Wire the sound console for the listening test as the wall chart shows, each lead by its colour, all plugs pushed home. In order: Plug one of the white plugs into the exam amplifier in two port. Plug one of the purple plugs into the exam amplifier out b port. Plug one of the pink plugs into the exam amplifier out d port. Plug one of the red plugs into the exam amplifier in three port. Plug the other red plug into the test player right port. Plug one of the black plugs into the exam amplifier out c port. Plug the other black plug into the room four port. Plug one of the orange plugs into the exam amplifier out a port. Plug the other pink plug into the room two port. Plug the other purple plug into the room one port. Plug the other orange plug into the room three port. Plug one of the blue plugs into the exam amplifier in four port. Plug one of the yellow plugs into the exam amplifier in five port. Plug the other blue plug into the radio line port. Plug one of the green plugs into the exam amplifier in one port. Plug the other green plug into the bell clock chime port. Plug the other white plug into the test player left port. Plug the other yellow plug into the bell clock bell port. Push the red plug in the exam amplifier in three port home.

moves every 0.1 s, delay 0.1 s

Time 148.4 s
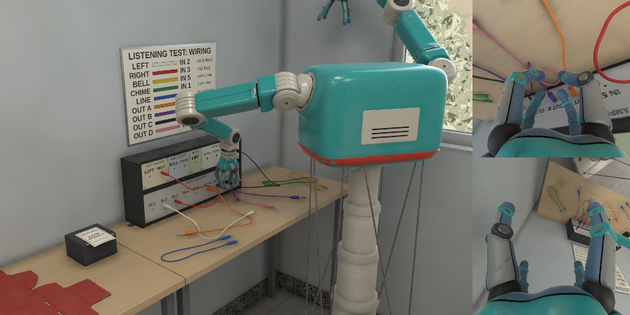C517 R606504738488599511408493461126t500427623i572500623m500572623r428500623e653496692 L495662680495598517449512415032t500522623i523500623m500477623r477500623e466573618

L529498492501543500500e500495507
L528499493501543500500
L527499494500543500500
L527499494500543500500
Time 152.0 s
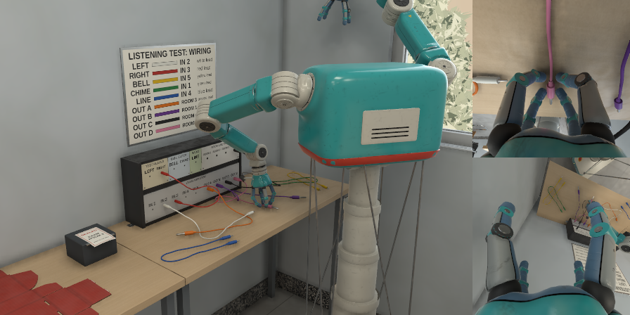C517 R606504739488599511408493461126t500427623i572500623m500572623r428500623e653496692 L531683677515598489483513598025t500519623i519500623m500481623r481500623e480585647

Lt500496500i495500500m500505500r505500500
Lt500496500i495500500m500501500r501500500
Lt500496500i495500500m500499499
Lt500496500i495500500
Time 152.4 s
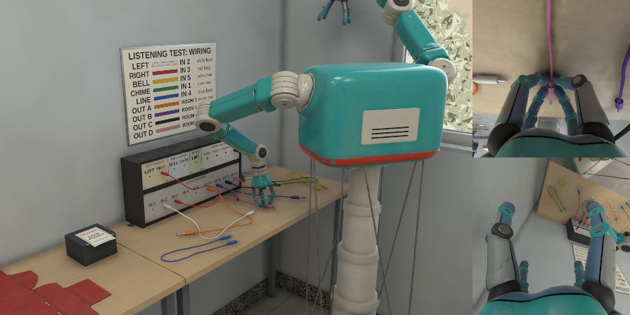C517 R606504738488599511408493461126t500427623i572500623m500572623r428500623e653496692 L531683677515598489483513598017t500514623i514500623m500484624r484500624e480586647

Lt500499500i499500500m500501500r502500499
Lt500490494i485500491m500518492r518500491
Lt500480486i471500478m500532480r532500478
Lt500473479i463500466m500539468r539500467
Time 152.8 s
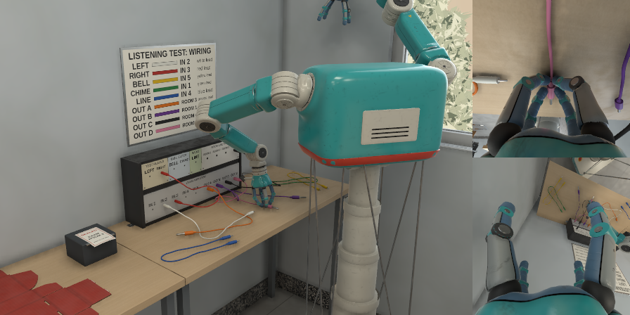C517 R606504739488599511408493461126t500427623i572500623m500572623r428500623e653496692 L531683677516598489483513598013t500511623i511500623m500484623r485500623e480586647

Lt500475480i465500468
hold
L500497499t500478482i468500471
L500492499e498493502
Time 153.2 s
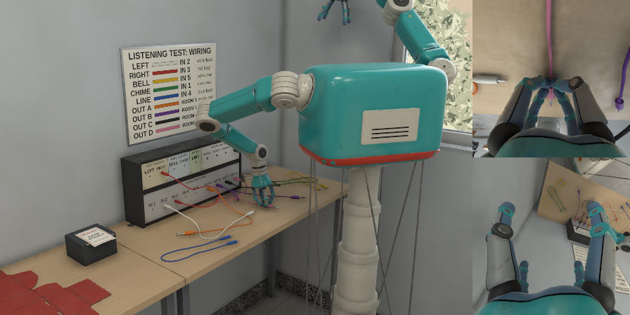C517 R606504738488599511408493461126t500427623i572500623m500572623r428500623e653496692 L531683677516598489483514598008t500507620i507500621m500486623r486500623e480586647

L500481500
L500472500
L500473499
L501480499
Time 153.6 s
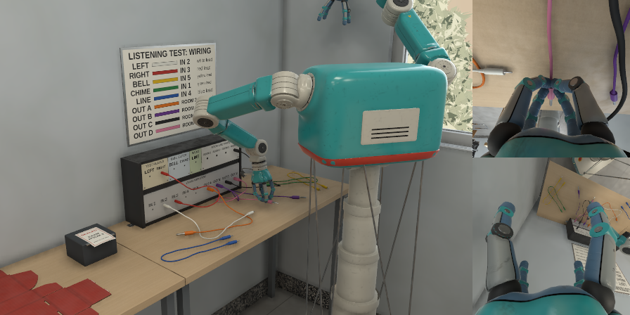C517 R606504739488599511408493461126t500427623i572500623m500572623r428500623e653496692 L531676677515598489483513598008t500507620i507500621m500486623r486500623e478581647

L500489500
hold
hold
hold
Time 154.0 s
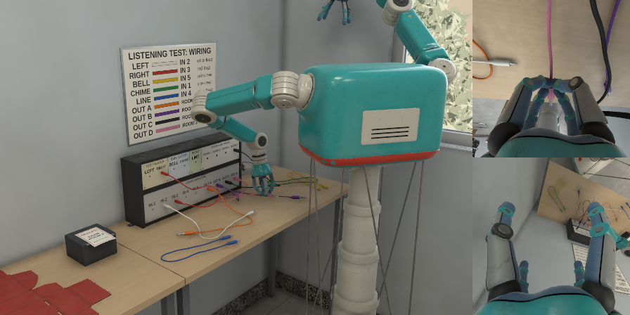C517 R606504739488599511408493461126t500427623i572500623m500572623r428500623e653496692 L531671677516598489483514598007t500506620i507500621m500486623r486500623e476578647

L503494495500494500500
L506489491500486500500
L507482487501475500500
L507475484500465500500
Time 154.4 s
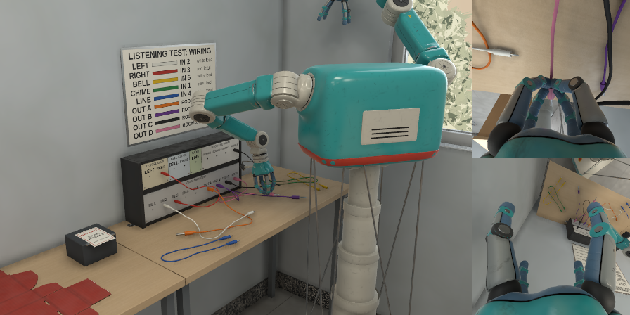C517 R606505739488599511408493461126t500427623i572500623m500572623r428500623e653496692 L533668675517598492469513594007t500506620i507500621m500486623r486500623e475577645

L502470488500459500500
L495469494500457501500
L491468499499456501500
L489469500499456500500
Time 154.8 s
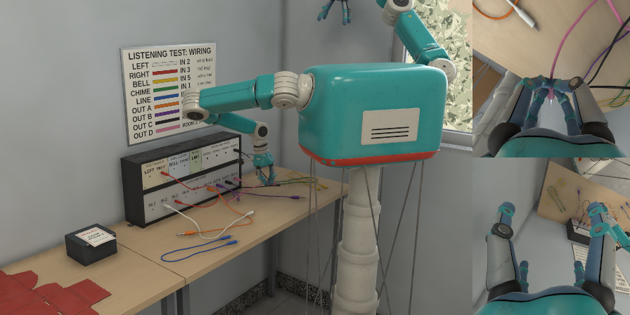C517 R606504738488599511408493461126t500427623i572500623m500572623r428500623e653496692 L532656671517598503420512559007t500506620i507500621m500486623r486500623e470573635

L489470500499456500500
L489470500499456500500
L489473501499456500500
L489477501499456500500
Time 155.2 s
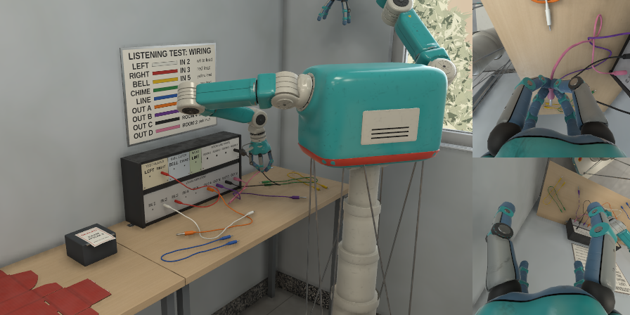C517 R606504738488599511408493461126t500427623i572500623m500572623r428500623e653496692 L527643672511599512401512498007t500506620i507500621m500486623r486500623e466566628

L489481501499456500500
L489485501499456500500e499493498
L490489500499456500500
L489492502499456500500
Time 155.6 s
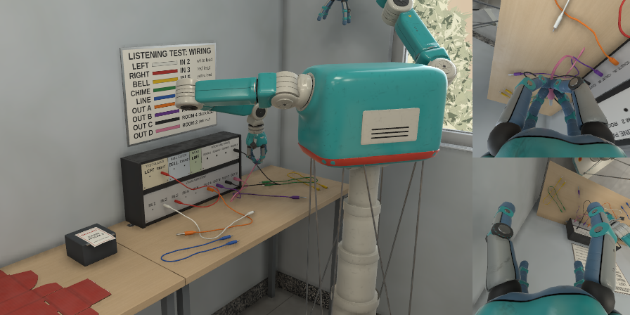C517 R606504738488599511408493461126t500427623i572500623m500572623r428500623e653496692 L522636673501599516423511437007t500506620i507500621m500486623r486500623e465563625

L484496506498456499500
L477498512499456499500
L468500521499460500500
L462500528499466500500
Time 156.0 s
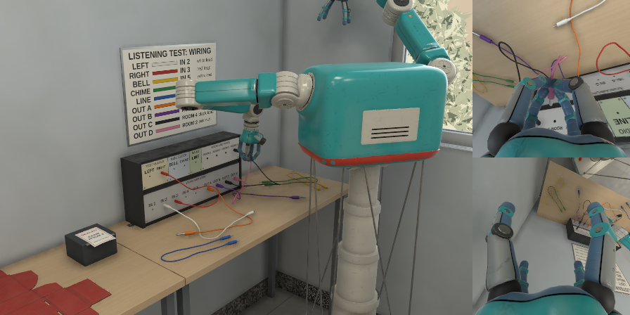C517 R606504738488599511408493461126t500427623i572500623m500572623r428500623e653496692 L513634677492599512478510403007t500506620i507500621m500486623r486500623e465563625

L467502526500478500500
L476504520500490500500
L485504513500497500500
L491502507
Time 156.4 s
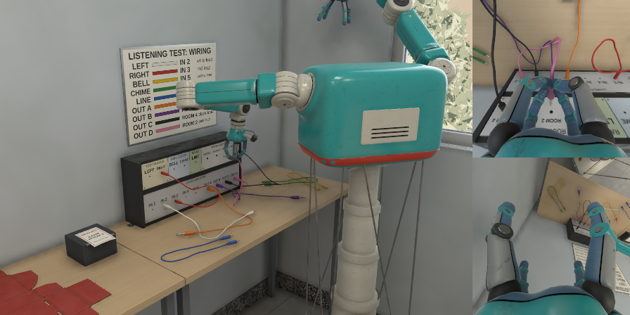C517 R606504739488599511408493461126t500427623i572500623m500572623r428500623e653496692 L500636687489599508506509401007t500506620i507500621m500486623r486500623e466564626

L497500502
L499499500
hold
hold
L498499501501500500500
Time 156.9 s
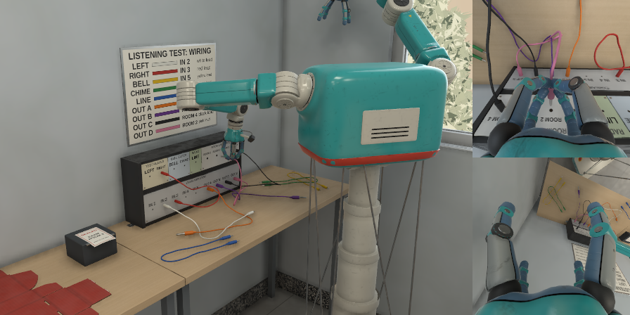C517 R606504739488599511408493461126t500427623i572500623m500572623r428500623e653496692 L499637688489599509506509401007t500506620i507500621m500486623r486500623e466564627

L496499504
L493499506
L491499508501499500500
L491499507
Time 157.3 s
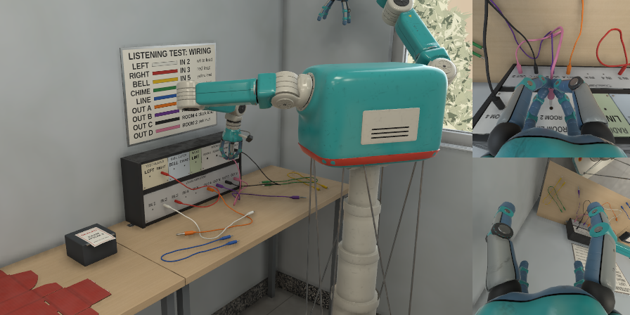C517 R606504738488599511408493461126t500427623i572500623m500572623r428500623e653496692 L497637690489599509506510401007t500506620i507500621m500486623r486500623e466564627

L492499506
L495498505
L497498503
L498498501
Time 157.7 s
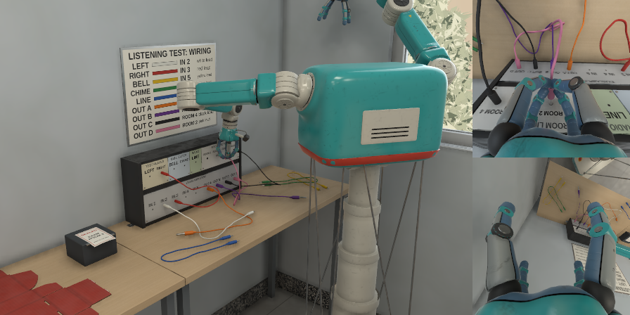C517 R606504738488599511408493461126t500427623i572500623m500572623r428500623e653496692 L493637693489599510507510401007t500506620i507500621m500486623r486500623e466564627

hold
L500499500
hold
hold
L498498501
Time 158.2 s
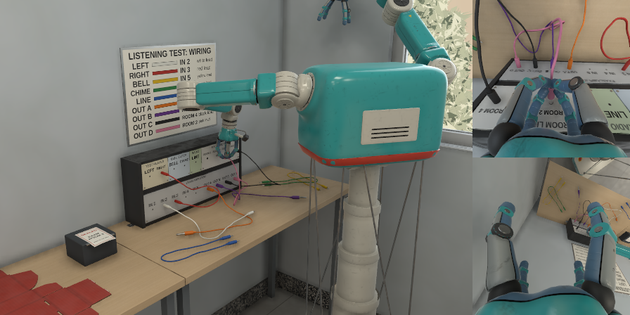C517 R606504738488599511408493461126t500427623i572500623m500572623r428500623e653496692 L493637693489599510507511401007t500506620i507500621m500486623r486500623e466564627

L496498503
L493498506
L491498509
L490499510501500501500
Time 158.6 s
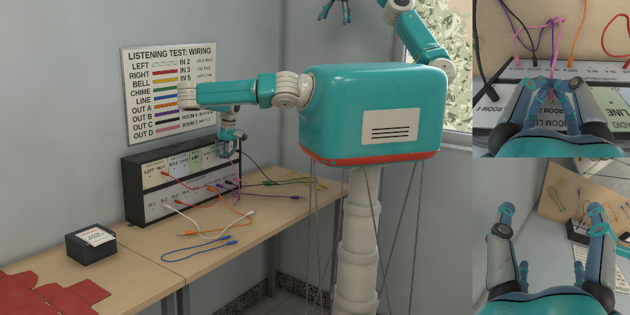C517 R606504738488599511408493461126t500427623i572500623m500572623r428500623e653496692 L491637695490599510507510401007t500506620i507500621m500486623r486500623e466565628

L488498510
L487498511503501503500
L490499509503500503500
L493498507
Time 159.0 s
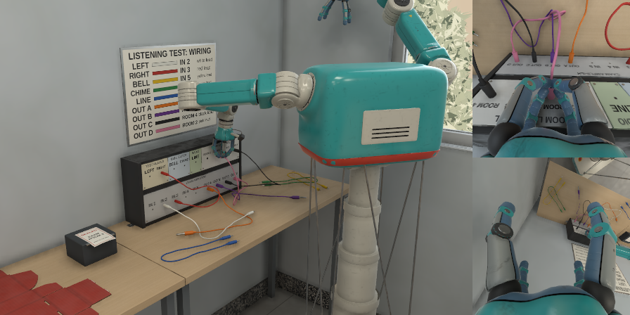C517 R606504738488599512408493461126t500427623i572500623m500572623r428500623e653496692 L489637697488599510506511401007t500506620i507500621m500486623r486500623e467565629

L493498507502500502500
hold
hold
L496498503501500501500t500479484i469500471m500536468
L500499500501500500500t500486490i476500481m500530478r530500477
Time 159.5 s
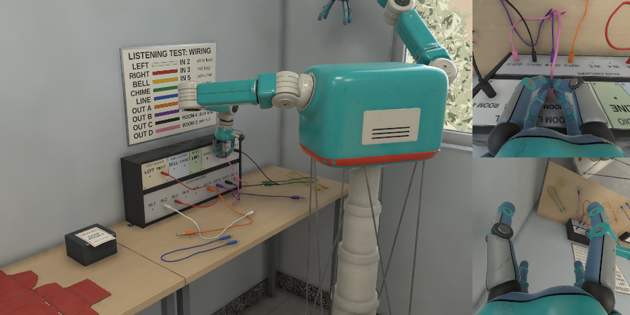C517 R607504738488599512408493461126t500427623i572500623m500572623r428500623e653496692 L489637697488599511506512401007t500506620i507500621m500486623r486500623e467565629

L500499499t500499498i494500495m500513492r513500492
Lt500510503i509500502m500499500r499500500
Lt500512504i511500503m500497500r497500500
Lt500512504i512500503m500496500r497500500
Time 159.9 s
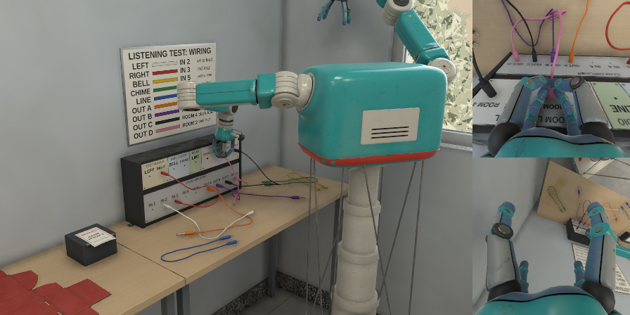C517 R606504739488599511408493461126t500427623i572500623m500572623r428500623e653496692 L489637697488599511506512401010t500508620i508500621m500485623r485500623e466565628

L501499499t500509502i510500502m500495500r495500500
L502496498t500506500i508500500m500492500r491500500
L505492496i504500500m500494500r491500500
L513488490500503500500m500497500r496500500e499491498
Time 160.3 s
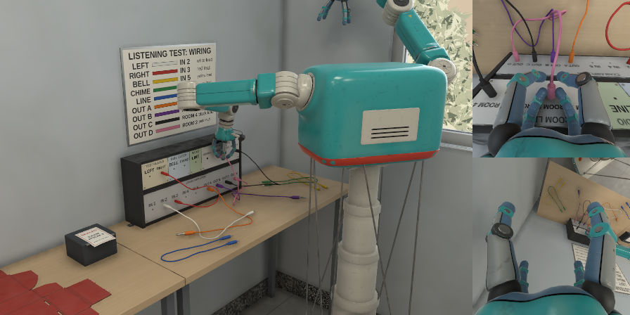C517 R606505739488599511408493461126t500427623i572500623m500572623r428500623e653496692 L489637697488599512506512401028t500521624i520500623m500480623r480500623e466565628

L522488485500507500500r500500499
L535495480500514500500r502500500
L546504476500522500500
L550512480500530501500
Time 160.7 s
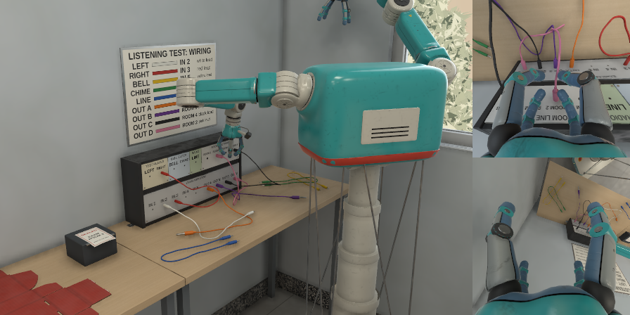C517 R606504738488599511408493461126t500427623i572500623m500572623r428500623e654496692 L499633691489599513495512401033t500523623i522500623m500477623r476500623e466562627

L548516487500536501500
L542517497500540500500
L535518505500541500500
L531518509501541500500
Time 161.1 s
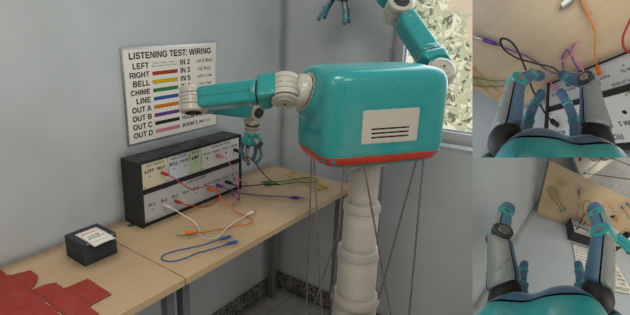C517 R606504739488599511408493461126t500427623i572500623m500572623r428500623e654496692 L519640686496599517446512417033t500523623i522500623m500477623r477500623e468569632

L530518509501541500500e511511522
L529519509501542500500e513509524
L530518509501542500500
L530518509501541500500
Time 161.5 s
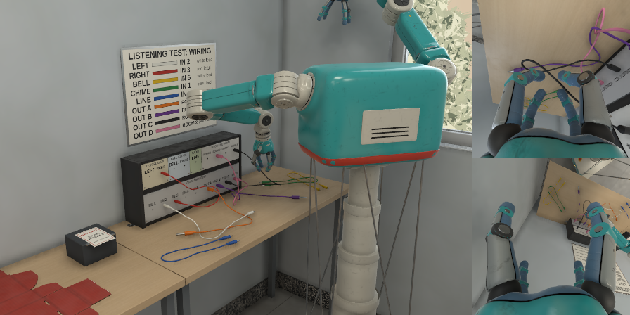C517 R606504739488599511408493461126t500427623i572500623m500572623r428500623e653496692 L533649690507598516407513464033t500523623i522500623m500477623r477500623e473575642

L530518510501541500500
L530517510501542500500
L530517509501542500500
L530517510501542500500
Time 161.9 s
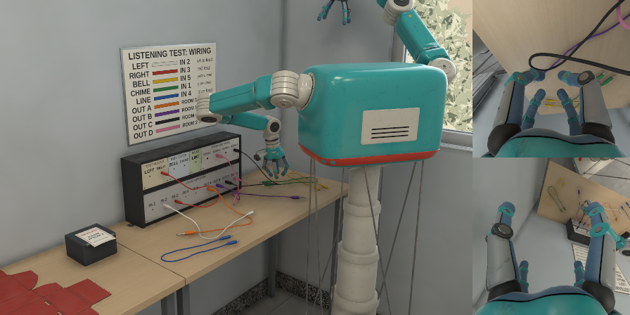C517 R606504739488599511408493461126t500427623i572500623m500572623r428500623e653496692 L546657694516598509404513525033t500523623i522500623m500477623r477500623e481579653

L529519509501541500500
L524522508501534500500
L518524506501526500500
L510520502501514500500
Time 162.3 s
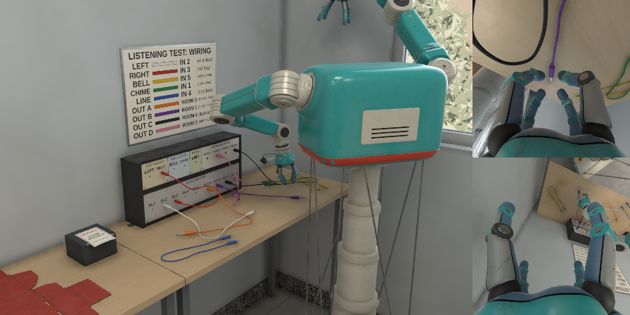C517 R606504739488599511408493461126t500427623i572500623m500572623r428500623e653496692 L557665698519598500431514571033t500523623i522500623m500477623r477500623e493584664

L504513500
L500505499500501500500
hold
hold
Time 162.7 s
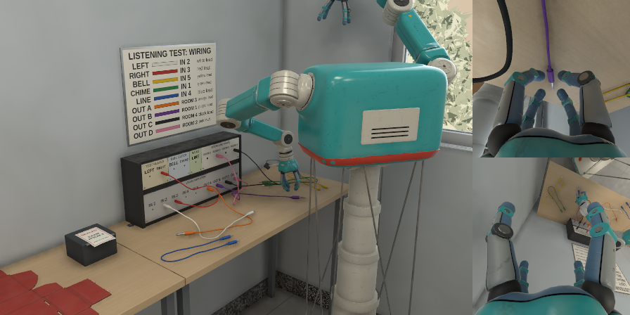C517 R606504739488599511408493461126t500427623i572500623m500572623r428500623e653496692 L561673699519598497444513582033t500523623i522500623m500477623r477500623e498587666

hold
L500502499500497500500
L501506498500494500500
L501513497500493500500
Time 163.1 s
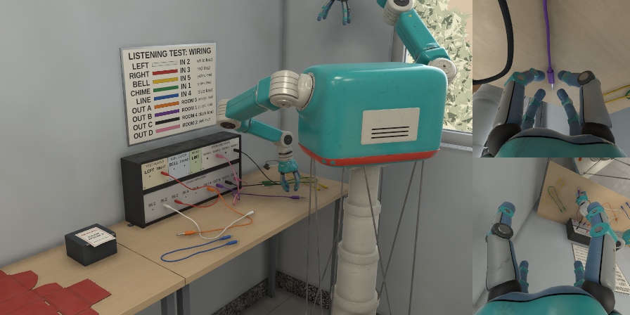C517 R606504739488599511408493461126t500427623i572500623m500572623r428500623e653496692 L561674699519598497442514581033t500523623i522500623m500477623r477500623e498588666

L501518497501492500500
L501517498
L500513499500498500500
L500507500
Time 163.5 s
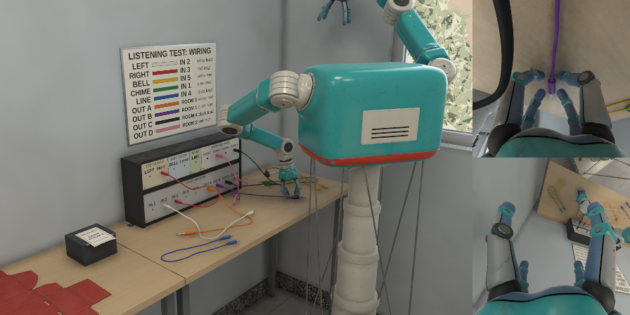C517 R606504739488599511408493461126t500427623i572500623m500572623r428500623e653496692 L561682698519598499435513575033t500523623i522500623m500477623r477500623e499593664

L501504499
hold
Li501500500
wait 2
L500501499t500497501i497500501m500504500r504500500
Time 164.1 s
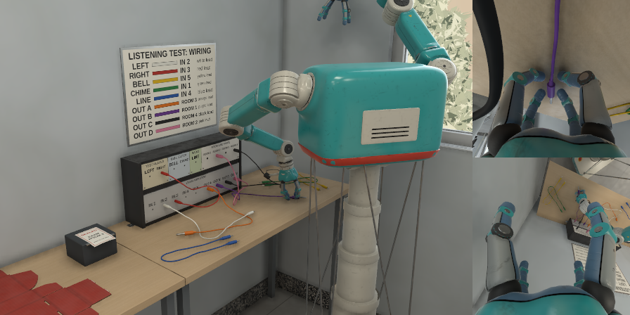C517 R606504738488599511408493461126t500427623i572500623m500572623r428500623e653496692 L561683699519598499435513575032t500522623i522500623m500477623r477500623e500594664

Lt500496501m500505500r505500500
L499501499i496500500r505500500
L500501498t500495500i495500500m500505500r505500500
Lt500495500i495500500m500505500r505500500
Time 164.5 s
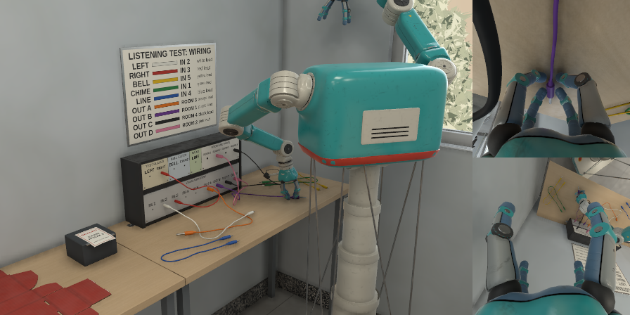C517 R606504739488599511408493461126t500427623i572500623m500572623r428500623e653496692 L561683699519598500435513575024t500518623i518500623m500481623r482500623e500594664

Lt500495500m500505500r505500500
Lt500495500i495500500m500501500r501500500
Lt500495500i495500500
Lt500495500i495500500
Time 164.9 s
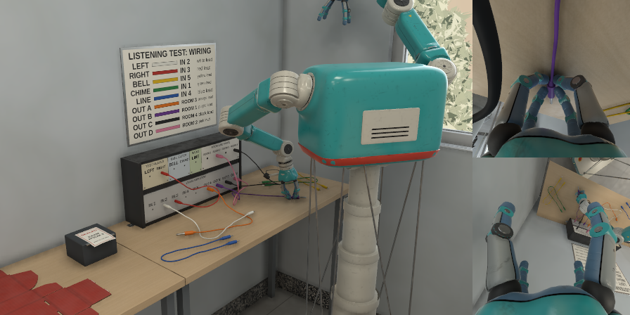C517 R606504739488599511408493461126t500427623i572500623m500572623r428500623e653496692 L561683699519598499435513575015t500512623i513500623m500484624r484500624e500594664

Lt500499500i499500500m500502499r502500499
Lt500489494i484500491m500519491r519500491
Lt500479485i470500477m500533478r533500478
Lt500472477i463500465m500539466r539500466
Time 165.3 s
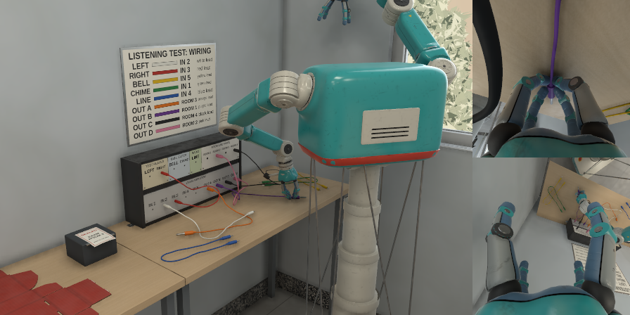C517 R606504739488599511408493461126t500427623i572500623m500572623r428500623e653496692 L561683699519598499435513575011t500510623i511500623m500485623r486500623e500594664

Lt500474479i464500467m500538467
L500497499i466500468
L500493499t500477482i468500470m500538467
L500482499
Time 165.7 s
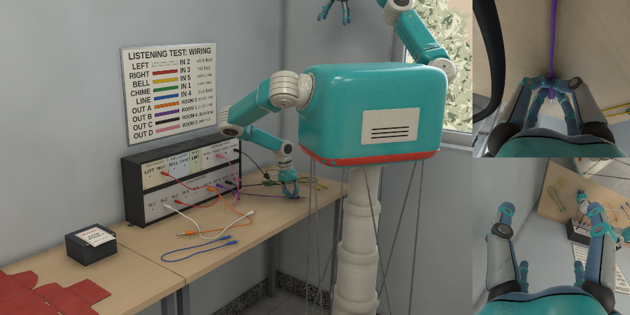C517 R606504739488599511408493461126t500427623i572500623m500572623r428500623e653496692 L561683698519598499435513575007t500506620i507500621m500486623r486500623e500594664

L501472499
L501473499
L501480499
L501489499
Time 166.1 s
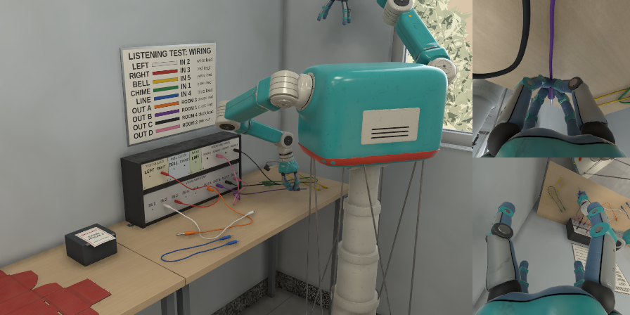C517 R606504738488599511408493461126t500427623i572500623m500572623r428500623e653496692 L561673698519598499435513575007t500506620i507500621m500486623r486500623e497589665

hold
hold
L500499500
L499499499500499500500e500497502
L495498494500494500500
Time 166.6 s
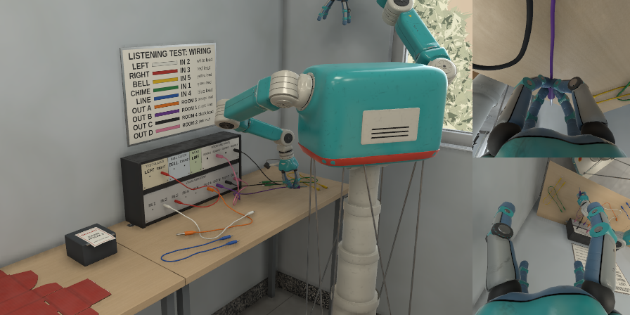C517 R606504739488599511408493461126t500427623i572500623m500572623r428500623e653496692 L561672698519598499435513575007t500506620i507500621m500486623r486500623e496588665

L489498486500487500500
L480498474500476501500
L472497465499466501500
L466496460499460500500
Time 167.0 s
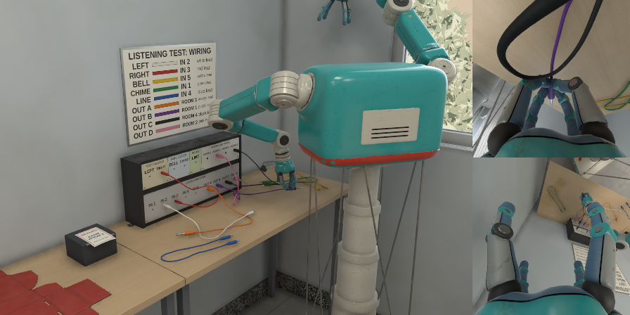C517 R606505739488599511408493461126t500427623i572500623m500572623r428500623e653496692 L555671691518598504417513555007t500506620i507500621m500486623r486500623e490587660

L465494459499457500500
L466490463499456501500
L467484469499456501500
L468474478499457500500
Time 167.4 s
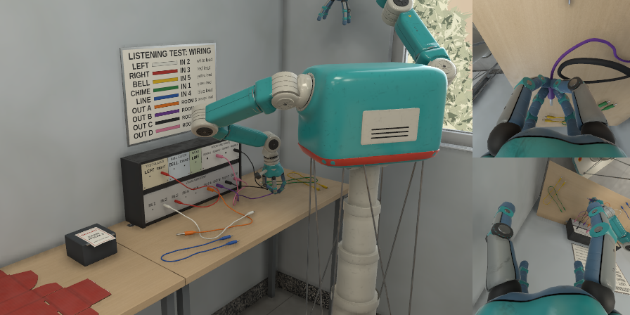C517 R606504738488599511408493461126t500427623i572500623m500572623r428500623e653496692 L539667674511599513401512494007t500506620i508500621m500486623r486500623e476588639

L468465486499457500500
L468462491498456500500
L469461491498456500500
L469461491498457500500
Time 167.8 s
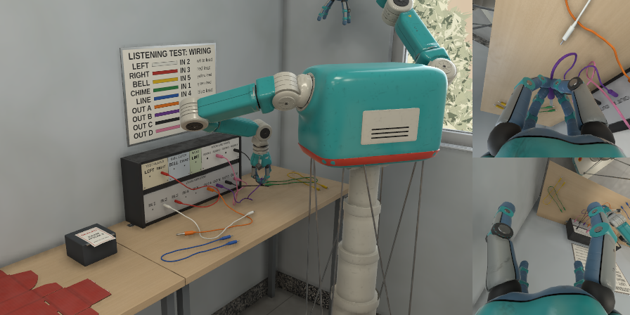C517 R606504738488599511408493461126t500427623i572500623m500572623r428500623e653496692 L525653669501599515425511435007t500506620i508500621m500486623r486500623e468579625

L467462492499457499500
L462466499499459499500
L457472507499462499500
L455483517499471499500
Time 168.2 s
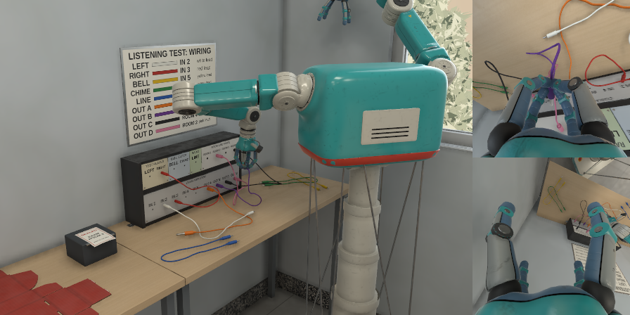C517 R606504738488599511408493461126t500427623i572500623m500572623r428500623e653496692 L509638667493599512478510403007t500506620i508500621m500486623r486500623e464564614

L456495524499481500500
L464502524500489500500
L475504518
L485503511500499501500
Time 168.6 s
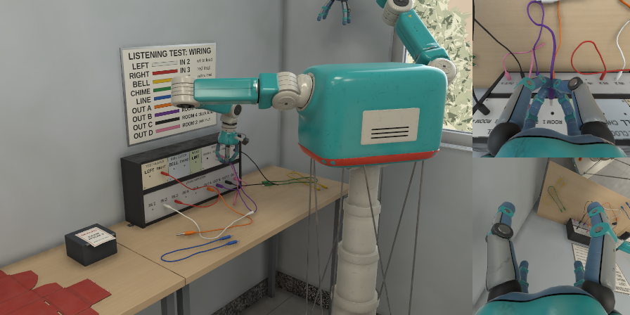C517 R606505739488599511408493461126t500427623i572500623m500572623r428500623e653496692 L492636676491599508504509400007t500506620i508500621m500486623r486500623e464559612

L492502507
L497501503
L499500500501500500500
L500499499
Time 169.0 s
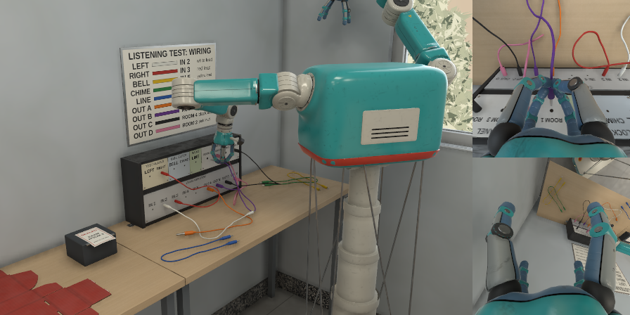C517 R606504739488599511408493461126t500427623i572500623m500572623r428500623e653496692 L489637679490599508504509400007t500506620i508500621m500486623r486500623e464560614

hold
hold
L499498501
L497498502
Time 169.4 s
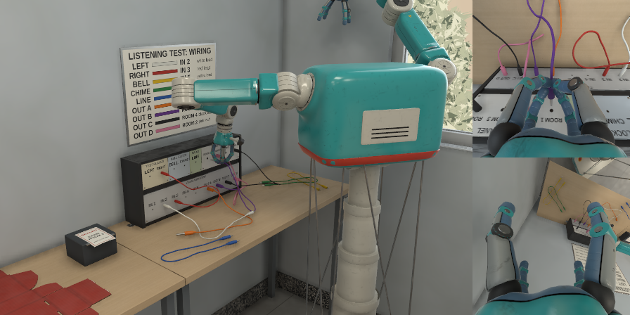C517 R606504738488599511408493461126t500427623i572500623m500572623r428500623e653496692 L489637679490599509505510401007t500506620i508500621m500486623r486500623e464560614

L495497504
L493497506
L492497507
L493498506500501500500e501498506
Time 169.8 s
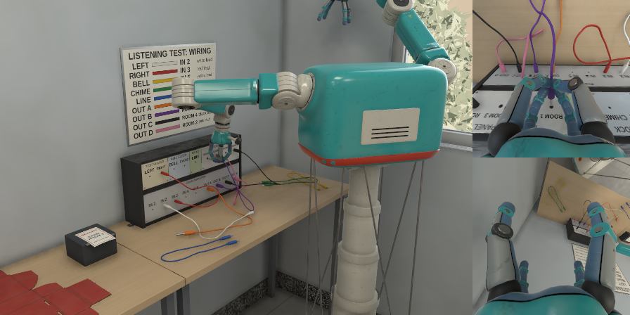C517 R606504738488599511408493461126t500427623i572500623m500572623r428500623e653496692 L486637681490599509505509401007t500506620i508500621m500486623r486500623e464560614

L494499505
L495499504500500500500
hold
hold
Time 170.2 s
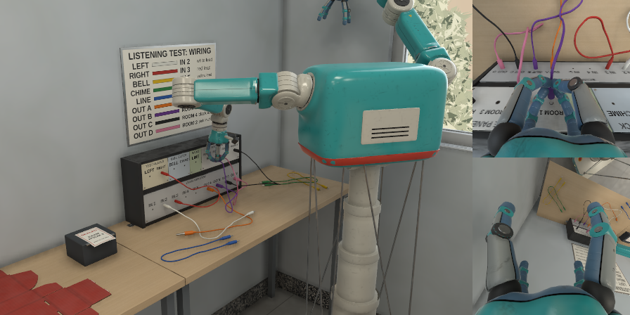C517 R606504738488599511408493461126t500427623i572500623m500572623r428500623e654496692 L484637683490599509504509401007t500506620i508500621m500486623r486500623e464560616

L500498500
L498498502
L496498504
L493498506
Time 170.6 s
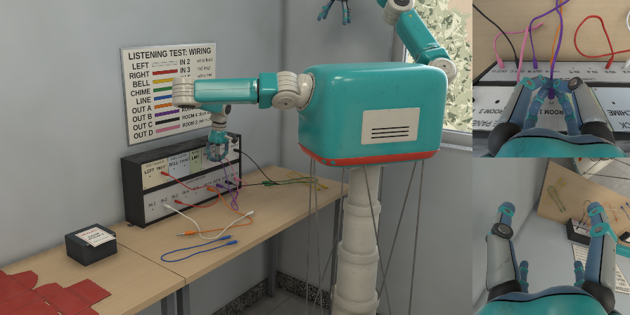C517 R606504738488599511408493461126t500427623i572500623m500572623r428500623e654496692 L483637683490599508504509400007t500506620i508500621m500486623r486500623e464560616

L491498509
L490499510
L488498511
L488498512503500502500
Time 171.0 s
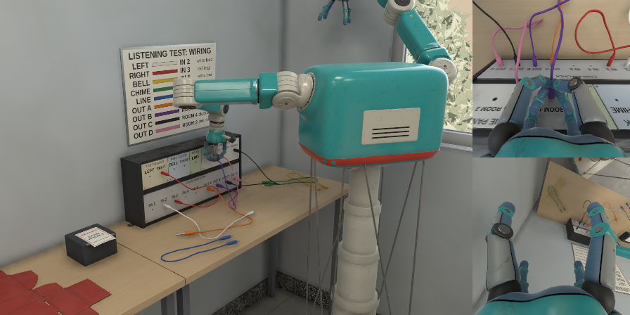C517 R607504738488599512408493461126t500427623i572500623m500572623r428500623e654496692 L481637686491599508504508400007t500506620i508500621m500486623r486500623e464561617

L491499509503500503500
L493498507503500503500
hold
L492498508
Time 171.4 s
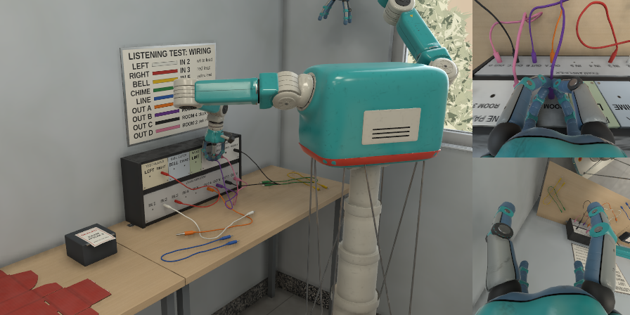C517 R607504738487599512408493461126t500427623i572500623m500572623r428500623e654496692 L480637687489599509504510401007t500506620i508500621m500486623r486500623e464561618

hold
L493498507t500478482r538500467
L496498503501500501500t500485489i475500480m500531477r531500477
L500498500500500500500t500499498i493500495m500513492r513500492
L501498499t500510502i508500501m500499499r498500499
